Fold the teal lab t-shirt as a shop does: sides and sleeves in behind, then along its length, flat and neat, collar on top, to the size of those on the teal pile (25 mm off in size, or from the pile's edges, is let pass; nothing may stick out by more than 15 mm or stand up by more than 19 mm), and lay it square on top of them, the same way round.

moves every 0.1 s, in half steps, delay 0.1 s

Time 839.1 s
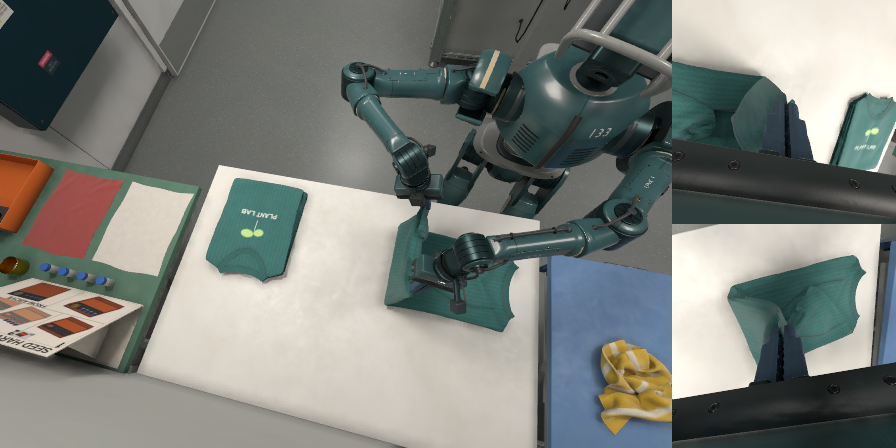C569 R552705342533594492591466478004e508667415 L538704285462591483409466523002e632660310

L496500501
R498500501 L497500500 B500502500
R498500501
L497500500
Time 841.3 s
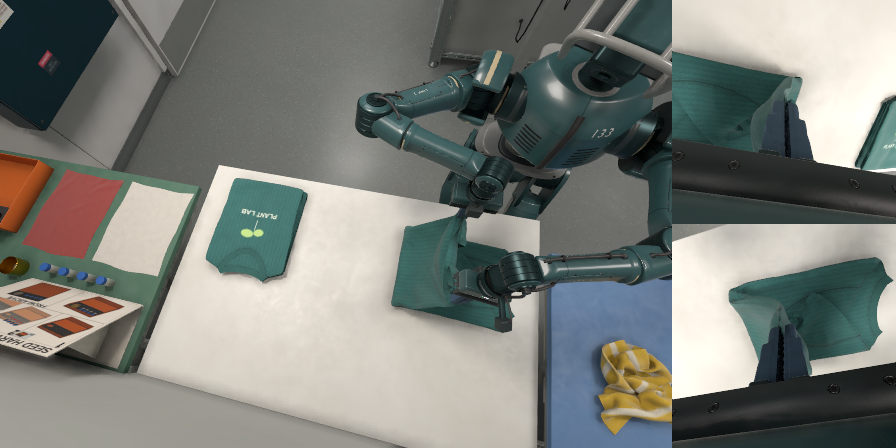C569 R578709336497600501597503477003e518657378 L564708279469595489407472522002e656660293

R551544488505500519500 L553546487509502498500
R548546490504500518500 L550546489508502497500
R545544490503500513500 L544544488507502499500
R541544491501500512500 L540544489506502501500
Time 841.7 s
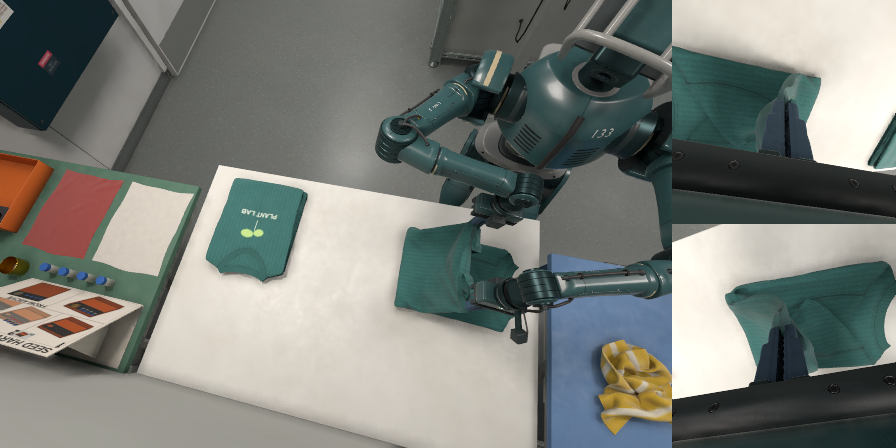C569 R588718333483599504596517477003e529657361 L576717276471595496406472522002e667666288

R534540491503500510500 L535542490506502501500e534518491
R529538492502498509500e546512461 L532540493506502501500
R526536495501498507500 L526536495505502503500
R522530496499500506500 L519530495
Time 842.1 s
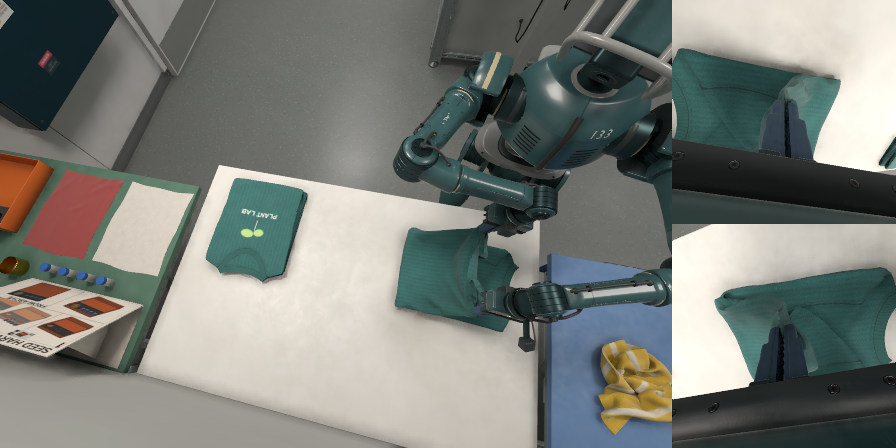C569 R596727331476597506594525478004e539661351 L584727274470595500407471522002e674670286

R512520499 L513522497
R502504499501500502500
hold
R500500500
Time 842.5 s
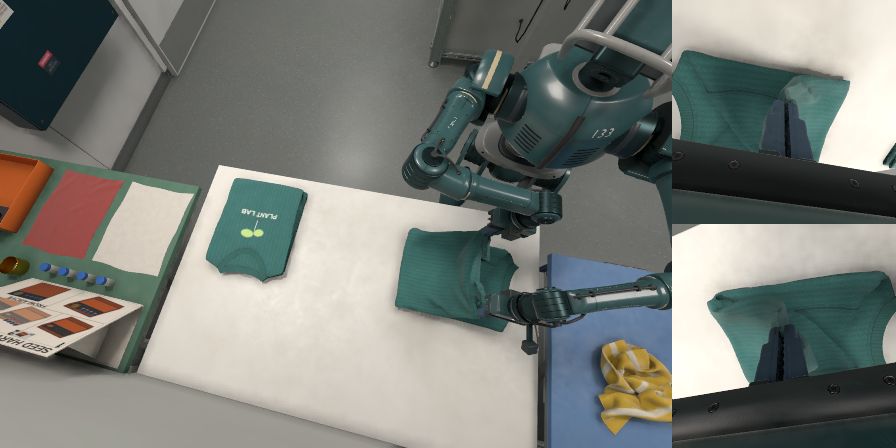C569 R599731331473596506594527478004e543662347 L586731273469595501407469522002e678672285

L499498498501500502500
R500500500
L500500500
hold
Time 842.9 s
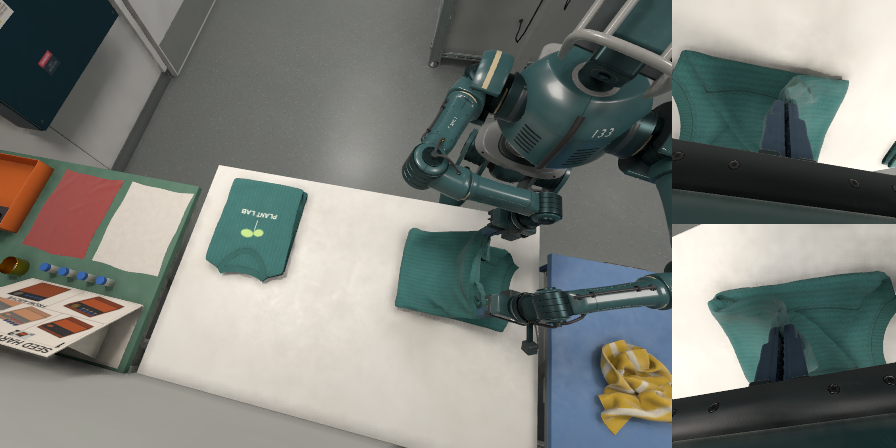C569 R599731331473596506594528478004e544662347 L586731273468595502408469522002e678672285

hold
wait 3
R509508498501500504500 L508508497502500503500
R518516496501500507500 L518516494503500508500
R526522495503500510500 L525524493505502509500
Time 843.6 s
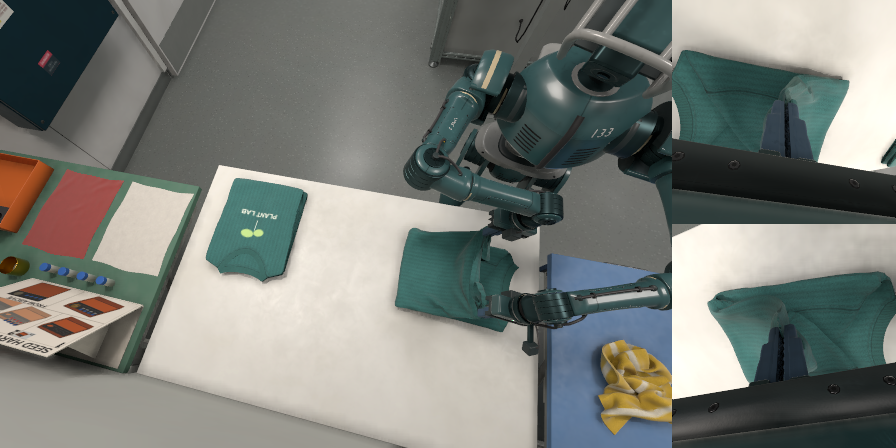C569 R600733330471595507593530478004e546663345 L588732272466594503408466522002e680674285

R528526493503500510500 L528526493506502511500
R528532493501500512500 L528530491505500513500
R531534494503500513500 L531534491507500515500
R532536495504500515500 L531538491507502515500
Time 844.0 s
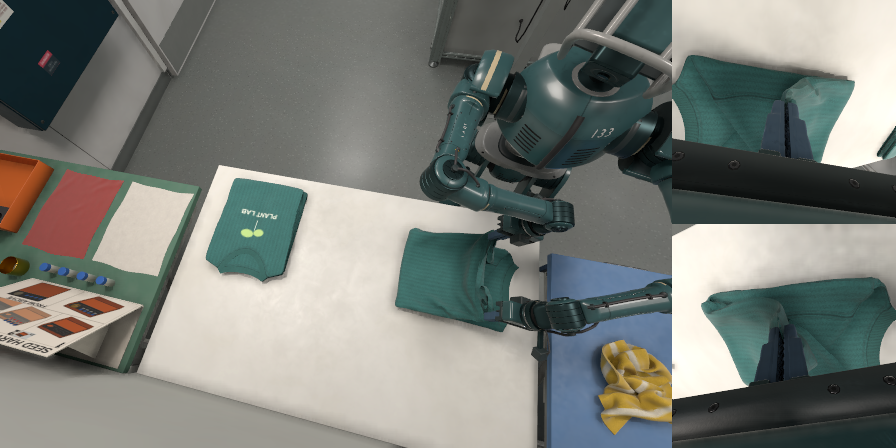C569 R606738329464593508590537478004e554665341 L593738271459591506411459521002e687678285

R531538494503500513500 L531540491507502515500
R529540495503500513500 L528542491505502516500
R529540495503500513500 L528542491505502516500
R526542495503500513500 L525542490505500516500
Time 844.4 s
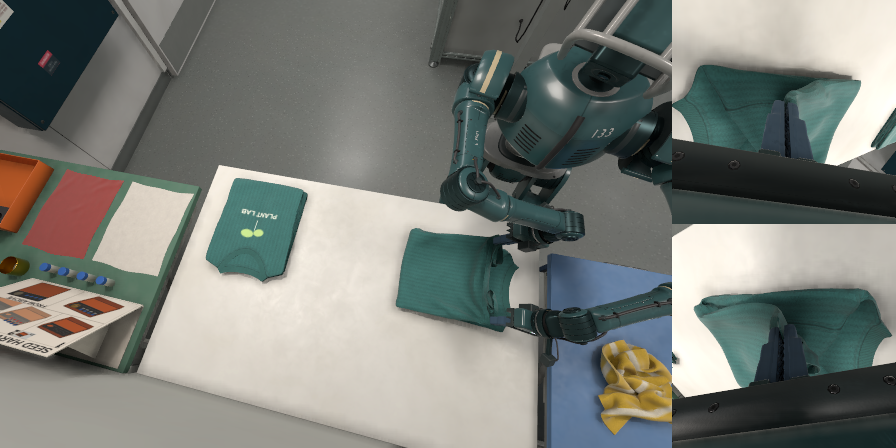C569 R612746328455589511586547480004e567671336 L600746269450586511417448520002e697686286

R523540494503500513500 L524540492504500515500
R522538496501500512500 L522540493503500513500
R520534497502500509500 L518536494504500512500
R516530498501500507500 L516532495503500510500
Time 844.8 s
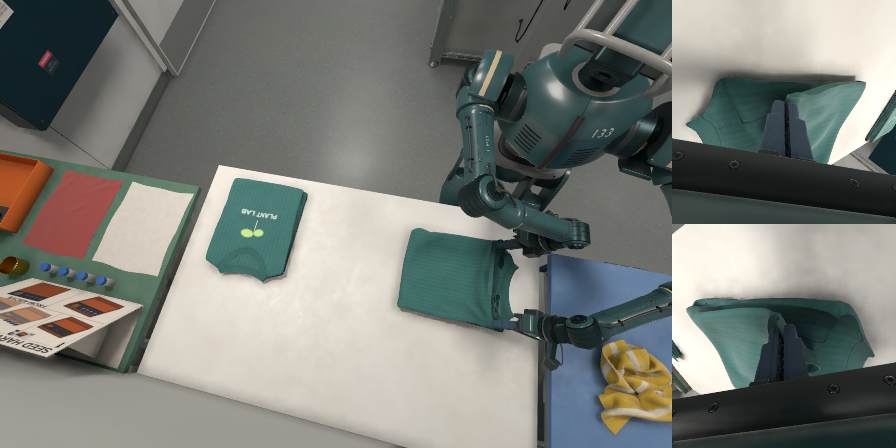C569 R618755327446583513581555480004e581678335 L605756267440579514423439518002e705695289

R512524499501500507500 L512526496502500509500
R507514499 L506516498
R503506500
hold
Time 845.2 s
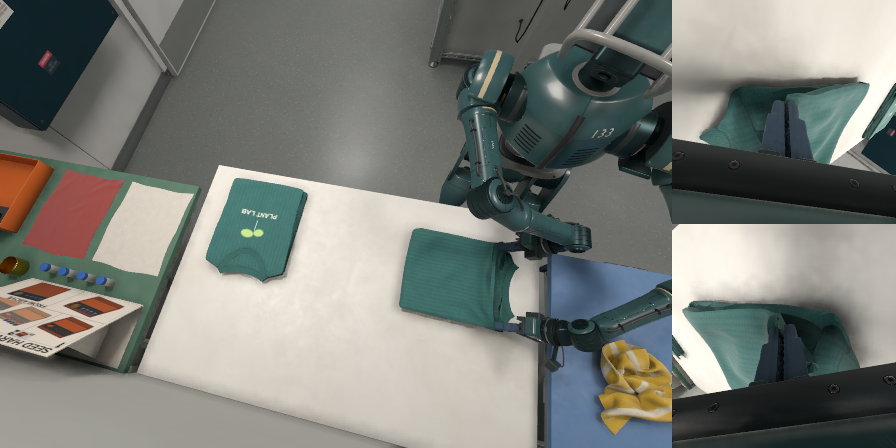C569 R619759326444582513579558481004e585681335 L607759267437577515425436518002e706698291

hold
hold
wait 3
R502502499 L503504500
R502506499500500500513 L504506499500500500514
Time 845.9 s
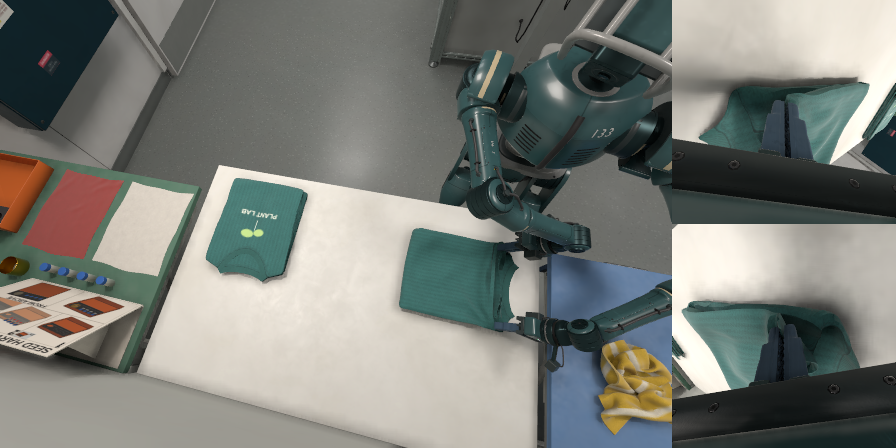C569 R619759326444582513579558481004e585681335 L607759267438577515425436518002e706698291

R503504498
R503500498502500499522 L503500498500500500525
R506494498499500496500 L506496498500500497500
R509492498498500494517 L509494498498500494519e503482495
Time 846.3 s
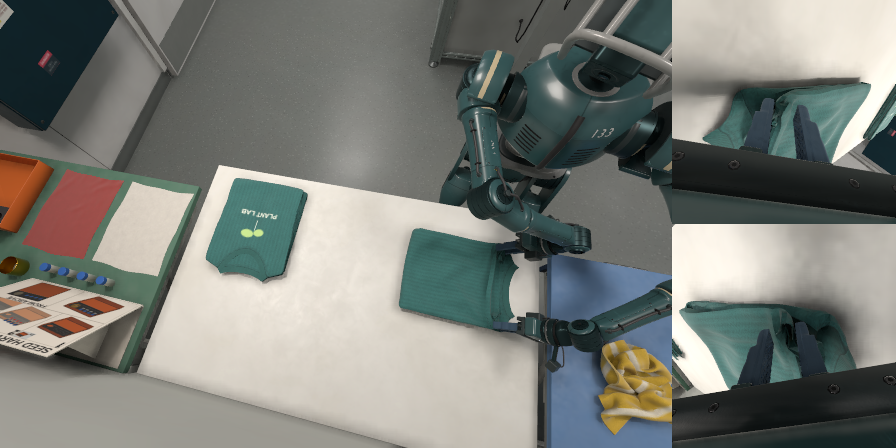C569 R620759326445583513580556481030e585681335 L608760266438577515425436518029e707698291

R513486497497500490500 L514488499497500490500
R518482496496500485500 L520482497496500485500
R523476494497500480500 L522474496497500480500
R525472493496500478500 L523472494494500477500
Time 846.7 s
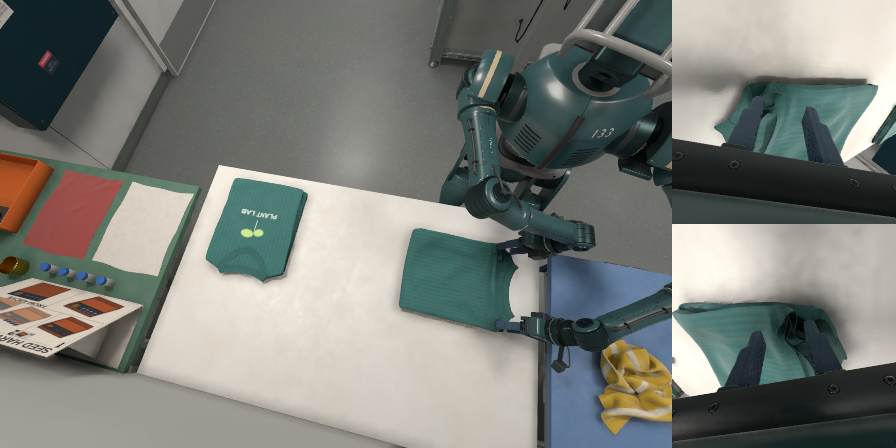C569 R624755325454588511586547479042e582679334 L611756266446583513419445519041e707692289

R515482496495500484500 L516482498496500482500
R504494499 L507494499
hold
hold
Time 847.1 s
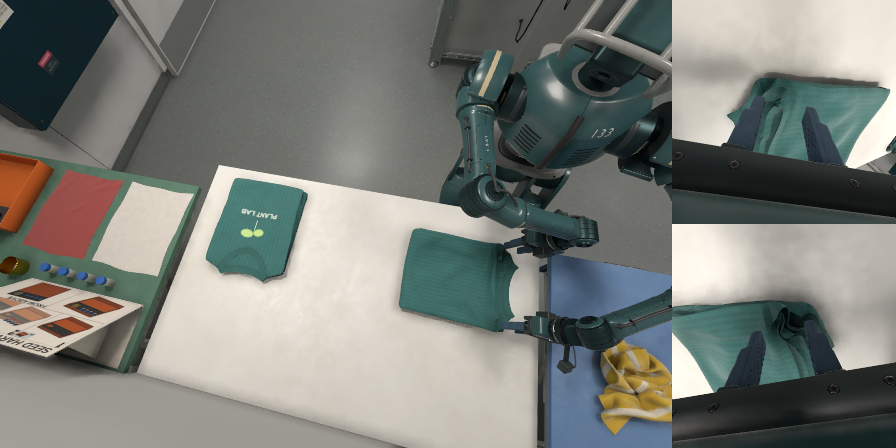C569 R626753325460591509589541478042e579677335 L614754265453588511415452520041e707689288

R496500498499500493534 L495500504498500491534
R495502497496500482500 L492502506495500481500
R491502495494500477500 L487502510493500475500
R489502493495500474500 L489502511492500471500
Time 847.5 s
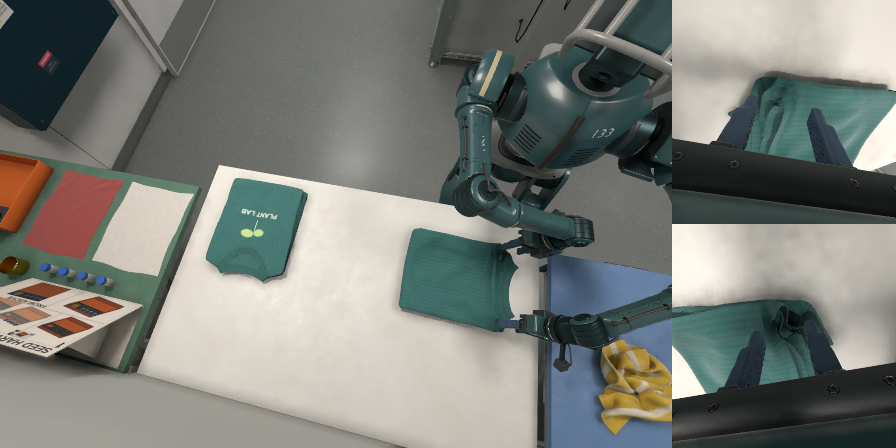C569 R625753324468594507592533478042e575677335 L612754266461591509411460521058e704687287

R489502493493500472500 L490504510491500466500
R489506496494500469500 L489506509493500465500
R491508495493500468500 L489508509493500465500e431478496
R491510495494500469500 L492512509493500465500
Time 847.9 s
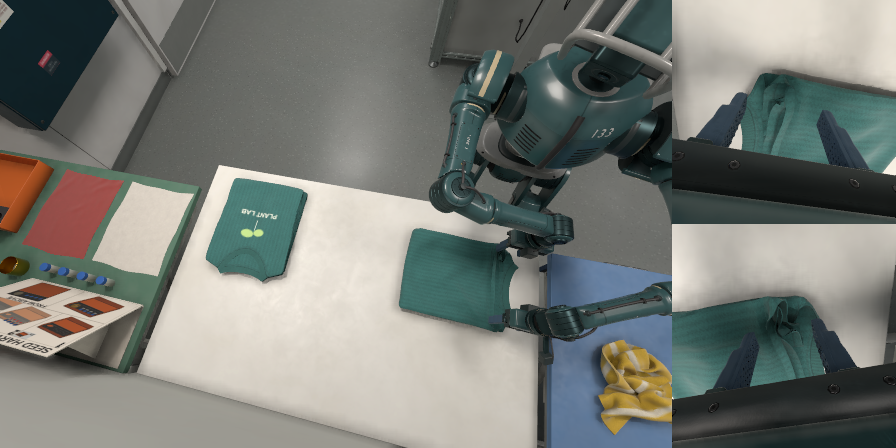C569 R623754323488599503597512477062e562678338 L610755268484599504404483523075e692684285

R492516496493500472500 L493514508491500466500
R492526496494500477500 L495520507492500471500
R493538498495500481500 L494534505493500475500
R496542498496498485500 L498546504495500481500
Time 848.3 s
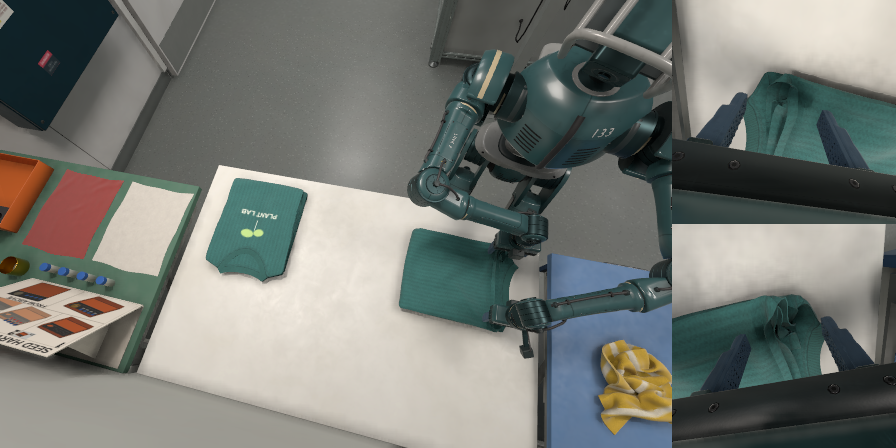C569 R621758322508600498597492476076e549682344 L609759270507600498403507523075e677681286

R508528497497500490500 L507534499497500490500
R519512495499500496500 L518512496
R526502495 L525502493
R528500493 L528500493500500500500
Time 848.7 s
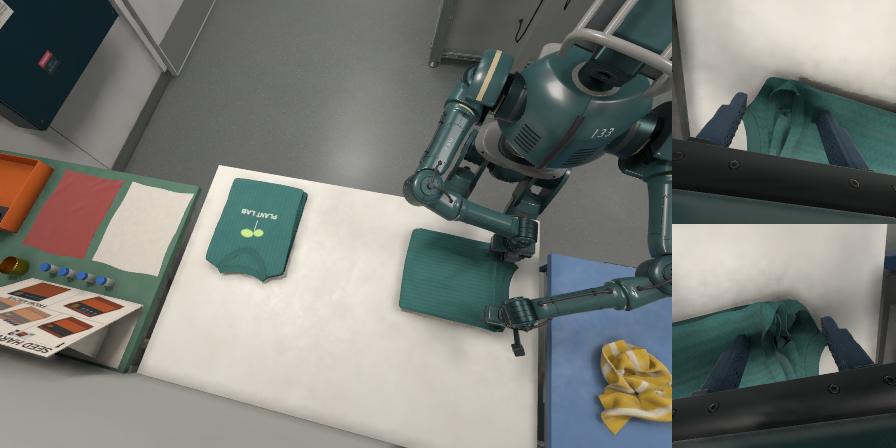C569 R623763321514599497596486477076e547687346 L611764270513599496404514523075e672684287

R528500493 L528500493
R528500493 L526500495
R529498495 L528500493
R528498493 L528500493e525492496
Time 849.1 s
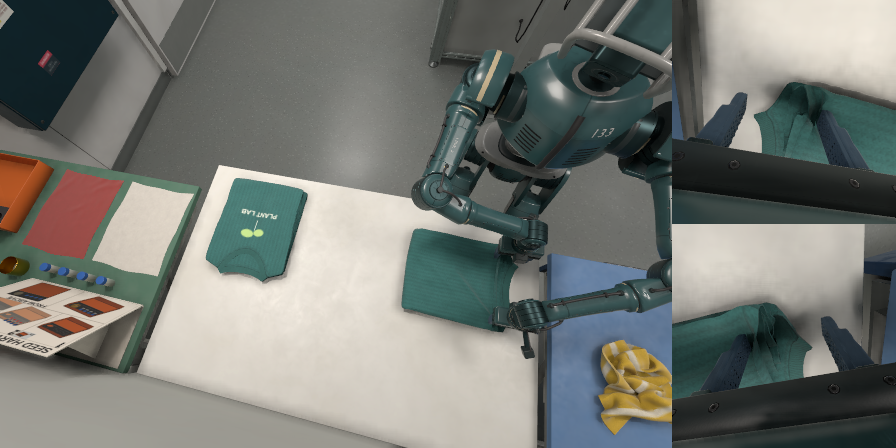C569 R629763320514599497596486477076e553688343 L616764268513599496404514523076e678684286

R526500495 L528500493e522490496
R523500494 L523500494
R521500494 L521500494
R519498495 L519498495
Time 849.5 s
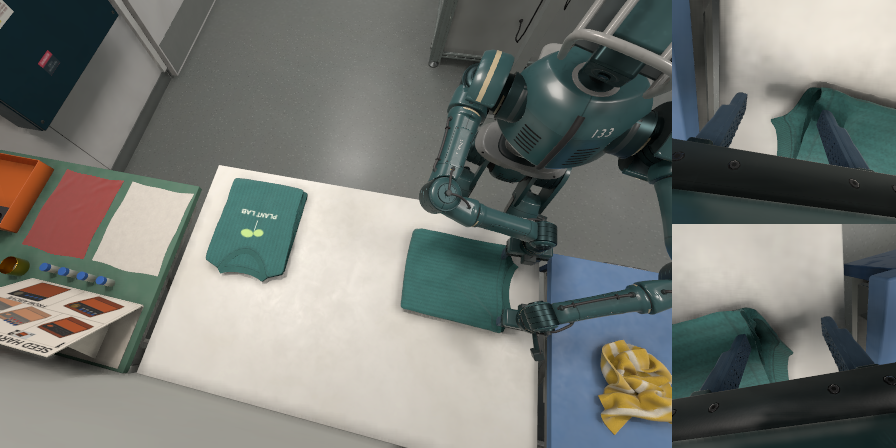C569 R634763319513599497596486477076e558689341 L622764267513599497404514523075e683683285

R515486496 L515484496
R509470498 L509470498
R498458501 L500458500
R492456503 L492454503
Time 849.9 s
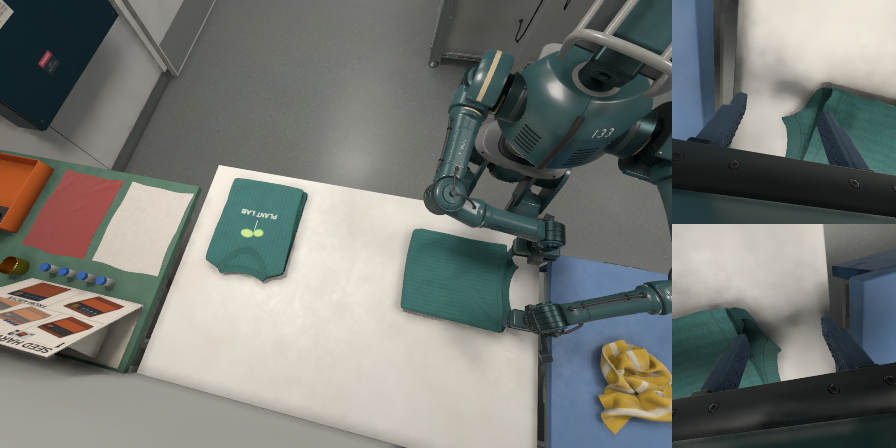C569 R637758318514599497596486477076e559686340 L624759266513599496404514523075e687680285

R492470503 L491468502
L497490502
R499500498
hold
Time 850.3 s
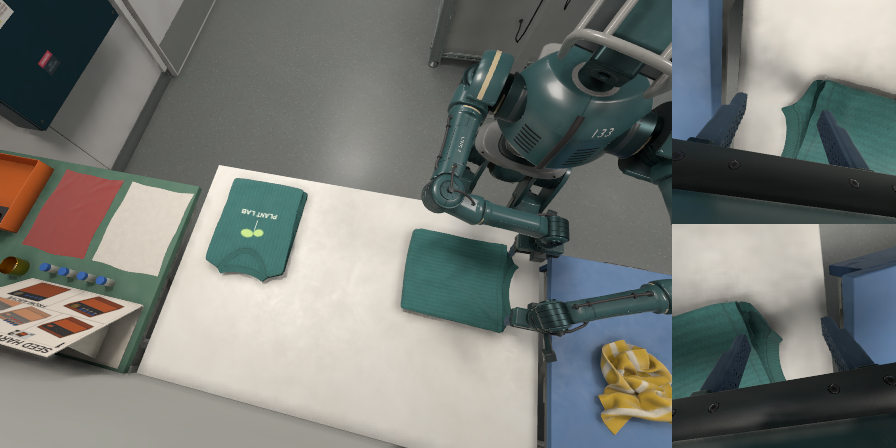C569 R636754318514599497596486477076e558684340 L623755267513599497404514523075e686678285

R500500500
B499498501
B497494504
B495489507
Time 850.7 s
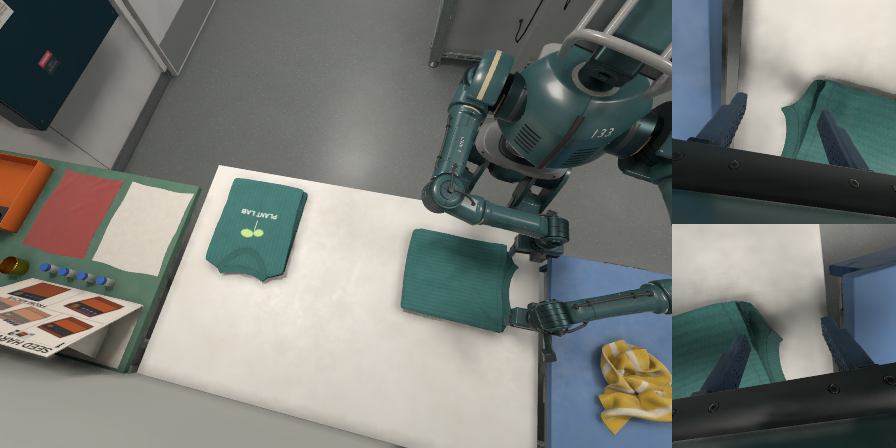C569 R636754319514599497596486477076e558684340 L623755267513599497404514523075e686678285

B493484510
B492480513
B490476515
B489472517
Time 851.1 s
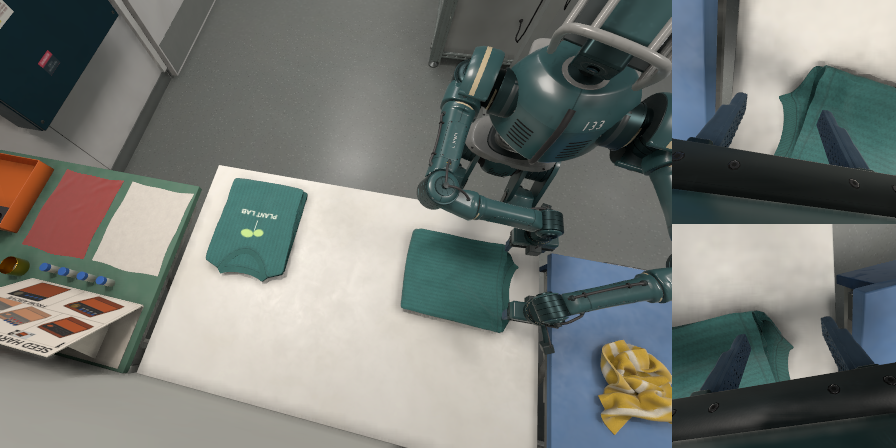C569 R633754325514599497597486481076e554684344 L622755273513599497403514519075e684678294

B487469519
B486467521
B485464523
B485463524
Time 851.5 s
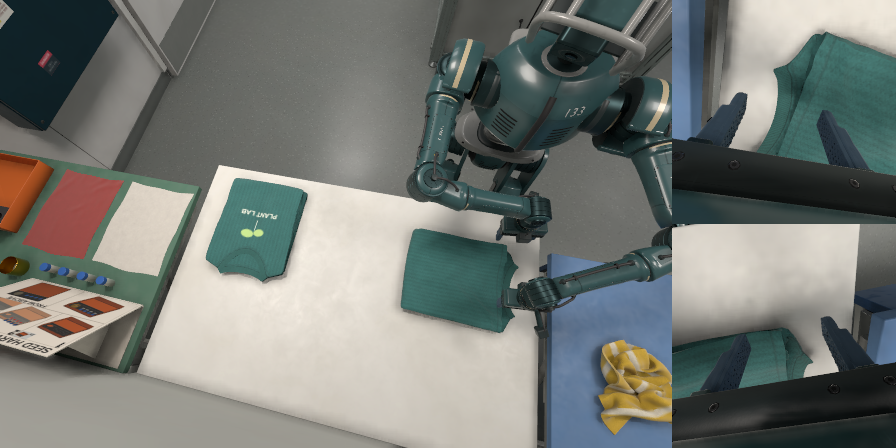C569 R627754336514599498598486487076e547684350 L620755283514599498402514513075e681678307

B484461524
B484460524
B484460525
B484461525
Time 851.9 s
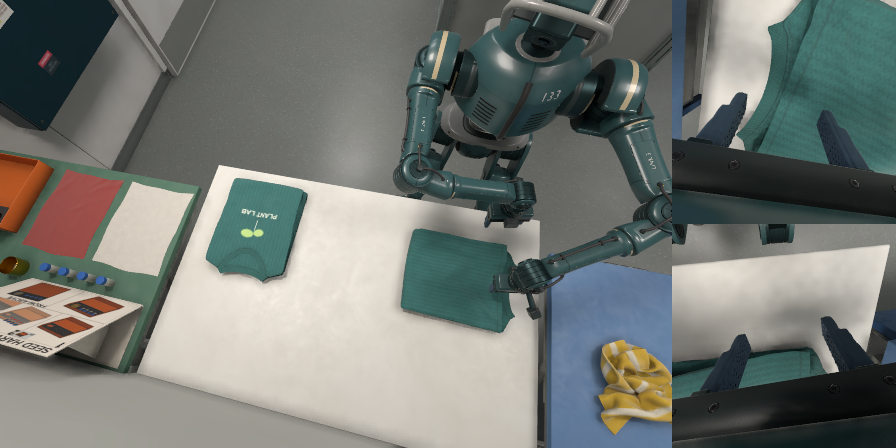C569 R619754348514599499599486494076e539684356 L616755295514599499401514506075e675678323

B485462524
B485464523
B486466521
B487469519
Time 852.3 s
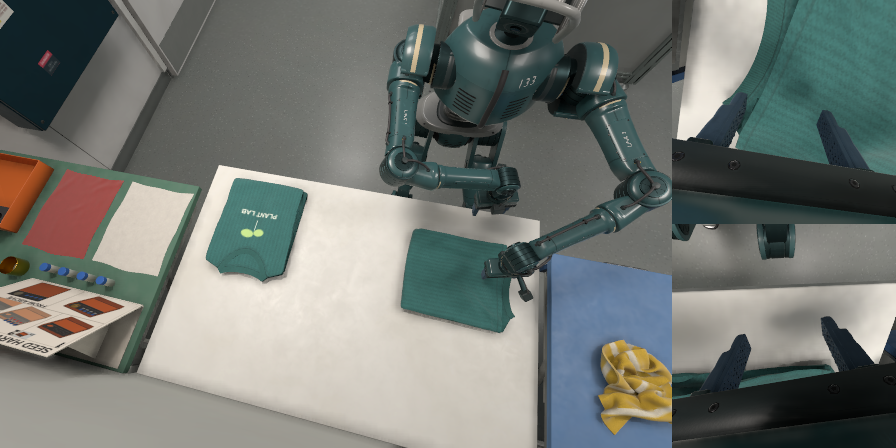C569 R611754359514599500599486501076e531684362 L611755306514599500401514499075e668678338

B489472518
B490476516
B491480513
B493484510
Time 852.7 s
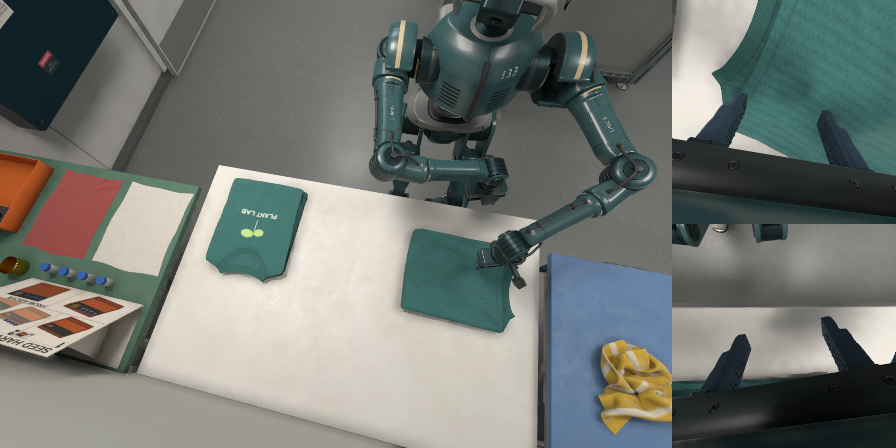C569 R605754366514599501599486505076e525684365 L608755313514599500401514495075e664678348

B495488507
B497493505
hold
hold
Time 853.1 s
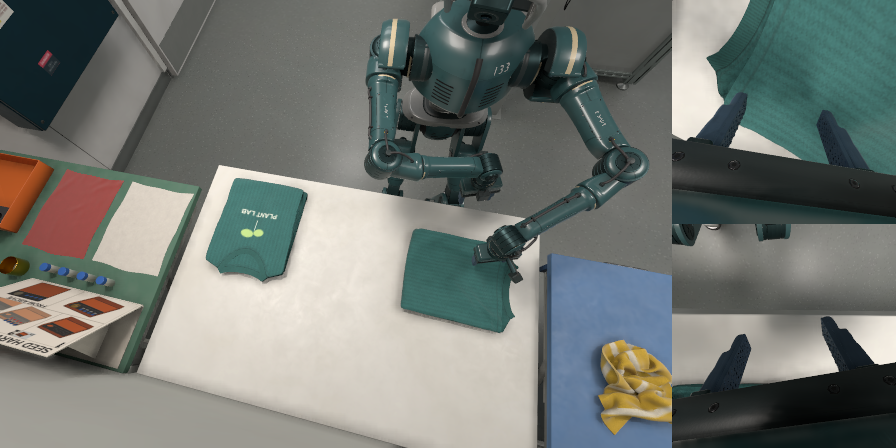C569 R603754368514599501599486507076e523684366 L607755315514599501401514493075e662678351

hold
hold
hold
hold
R487500493501508502528 L499500498500494500528
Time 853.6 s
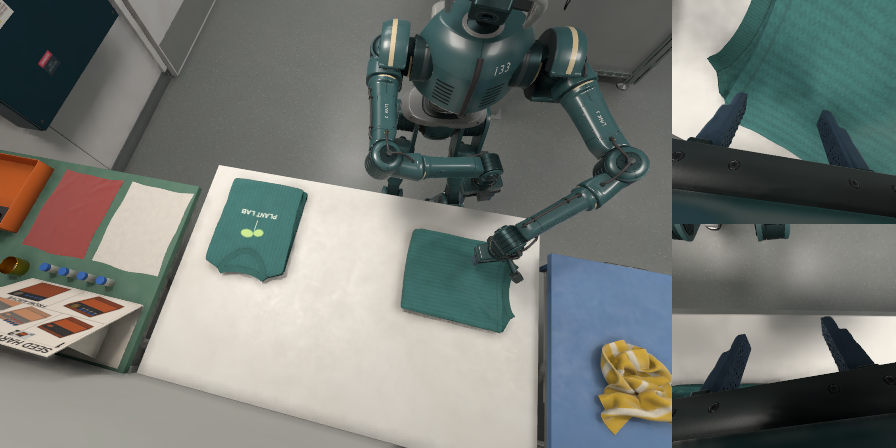C569 R604754368514599501599486507076e523684366 L607755315514599501401514493075e662678351

R473498485501518502500 L498502494498488501500
R464496480501524502500 L497502492498484501500
R461496480502526503500 L497502492498484501500
R460498478501526504500 L498502494500482503500
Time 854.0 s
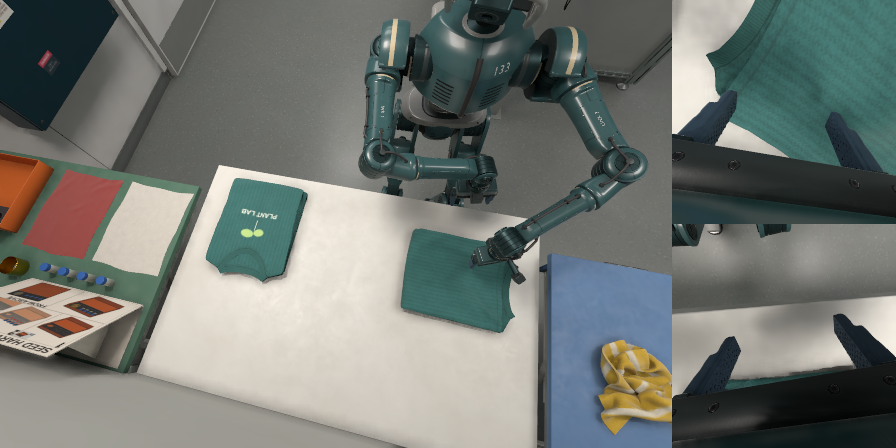C569 R597754365512599500599488491104e517683366 L607755314513599501402513483103e661679351

R459498476501528504500 L497502492500480503500
R458498475502530503500 L497502492498480501500
R456498473502530503500 L497504492498480501500
R454500470502532503500 L495504491497478502500
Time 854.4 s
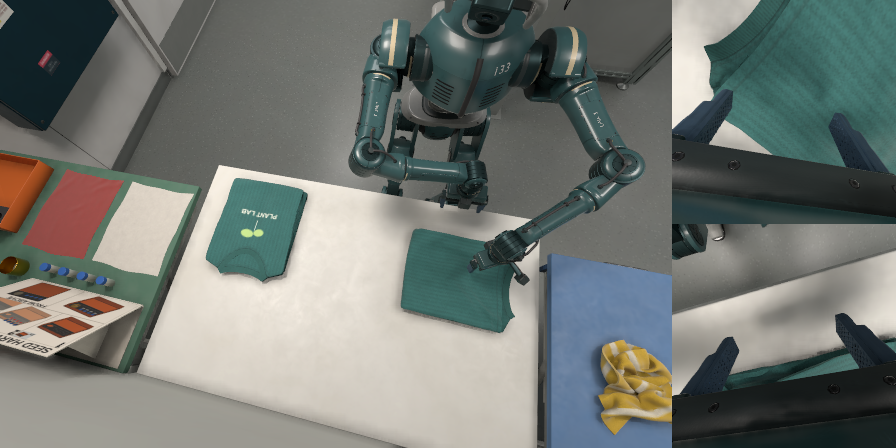C569 R589753360510599499596490473104e512682367 L606756312512599502405512471103e661679351

R455500469501534504500 L495502491497476502500
R457498468502536506500 L495502491498476501500
R457498465502536506500 L495502491500476503500
R459500464502536503500 L494502489498476504500
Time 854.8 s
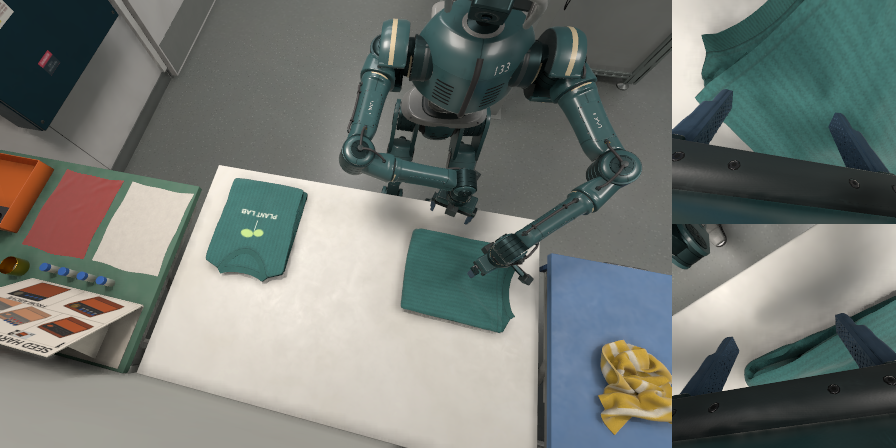C569 R580753354506600499586494450104e506681369 L605756311510599503411510455103e660681351

R460500462502538503500 L495502491497474502500
R462500461504538505500 L495504491498474501500
R465498459502538506500 L497504490498474501500e494496499
R468500459501536504500 L496504488497474502500
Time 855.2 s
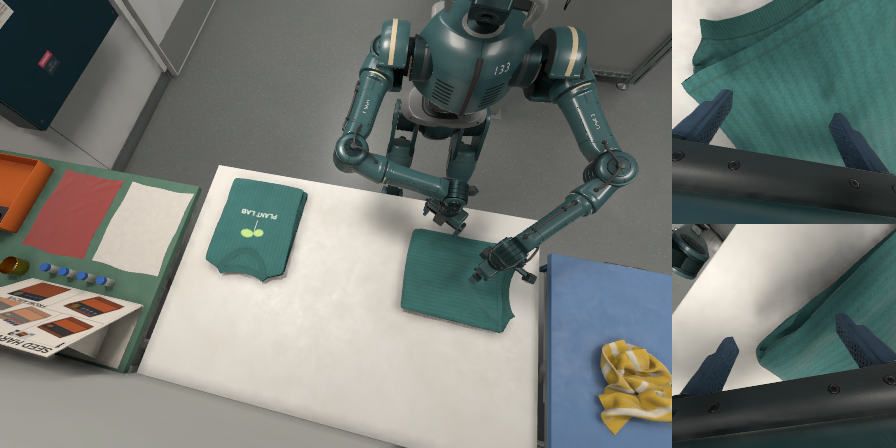C569 R571753344502600500567498426104e501681370 L604757308507600503423507437103e658681350

R471500459501536504500 L496502488497476502500
R474500460502538503500 L495502491500476503500
R475502458501538502500 L495502491500474503500
R477504457500536500500 L495504491497474502500
